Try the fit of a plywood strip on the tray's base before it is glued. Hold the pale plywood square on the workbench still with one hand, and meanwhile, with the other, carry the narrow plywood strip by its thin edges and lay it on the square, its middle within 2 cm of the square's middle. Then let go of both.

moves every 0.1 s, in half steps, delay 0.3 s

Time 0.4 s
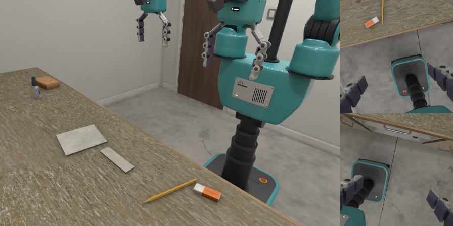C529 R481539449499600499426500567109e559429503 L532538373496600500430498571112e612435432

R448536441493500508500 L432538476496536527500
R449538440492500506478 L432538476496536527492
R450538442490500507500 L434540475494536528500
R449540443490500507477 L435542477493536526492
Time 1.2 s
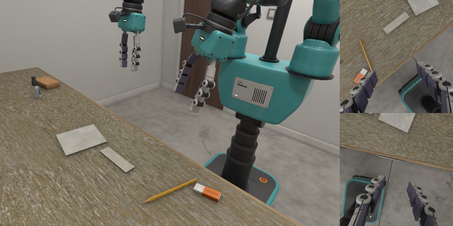C529 R462554428491599490426500567041e540439488 L507554364467594503471487595079e599445421

R453548448492500506500 L440548479496536527500
R453550448492500506487 L441550481496536527497
R454552449493500508500 L443554480495536525500
R457554450491500509500 L445556481495536525500
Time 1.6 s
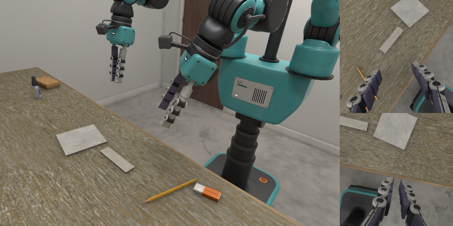C529 R452563418486598485426500567008e531446481 L495563361454588510496487599062e592454413

R459558454491500509500 L449558483495538525500
R461560455490500507500 L452560484496536527500
R465558457492500506500 L457558486495534525500
R470554464492500506500 L462554488496532522500
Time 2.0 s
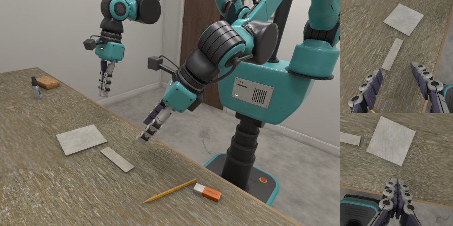C529 R444573408482596480426500567000e523455474 L484573357444581519521491597059e585468404

R477544472494500505500 L470544490496526518500
R484534481496500505500 L479532495497520513500
R490520489497500504500 L490518498497512508500
L497506499
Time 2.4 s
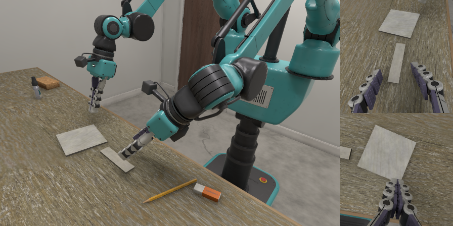C529 R437584401478595476426500567000e517465469 L476584355438573530541498591059e580484397

hold
hold
hold
R502496499
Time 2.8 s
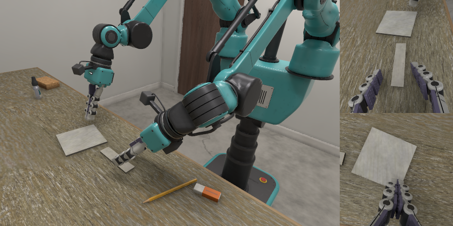C529 R436587400477594475426500567000e516468468 L475587354437571532546500589059e579489396

R502494499 L502494499
R504492500
hold
L503494501
hold
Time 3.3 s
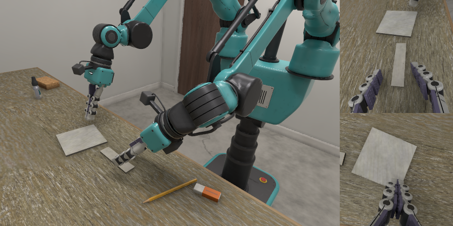C529 R436587400477594475426500567000e516468468 L475587354437571532546500589059e579489396

hold
R500498500 L501498502
R495504496 L494506505
R489514492 L487516509
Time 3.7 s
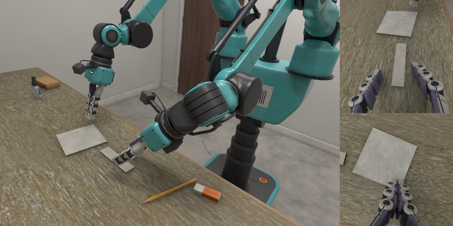C529 R436587400477594475426500567000e516467468 L475586354437571532546500589059e580489396

R489526492 L486530507
R495536496 L493540504
R500534500 L499538503
R503524501 L503528501
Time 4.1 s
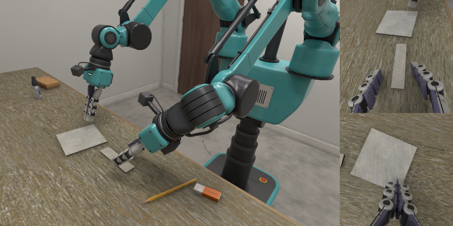C529 R434589399477594475426500567000e515470467 L473589355437571532546500589059e578492396

R503512501 L503516501
R503506501 L503508501
hold
L503502501500500500500
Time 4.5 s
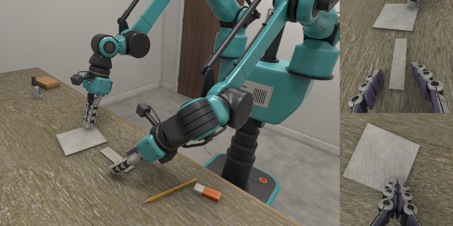C529 R434594398477594474426500567000e513474465 L472596355437571532546500589059e577497395

L502502499500500500490
L502502499500500500490
L502502499499500498490
L501504502499500498462
